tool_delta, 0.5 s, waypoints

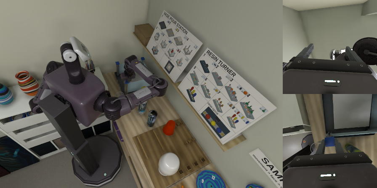R -33 974 912, -9 97 24, 93 0 37, 30. L -327 745 826, 0 -100 0, -81 0 -59, 110. Base. Camera 1174, 7 78 63, 100 -9 0

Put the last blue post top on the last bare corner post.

R507500504500500500470 L500500500500500500500 B500500500
